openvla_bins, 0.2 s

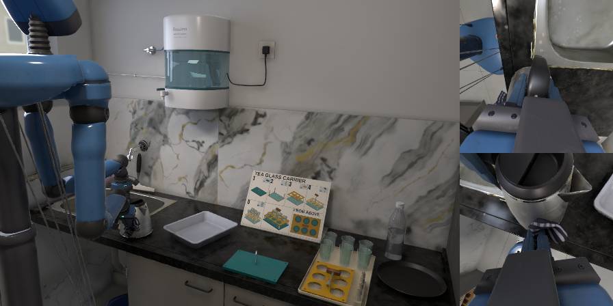R -473 325 1653, -4 63 78, 100 1 4, 10. L -535 260 1785, -1 97 25, 56 -20 80, 39. Base. Camera 810, 2 -97 -23

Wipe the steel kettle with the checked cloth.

129 96 129 141 132 129 15 126 129 125 127 116 125 78 128 128 128
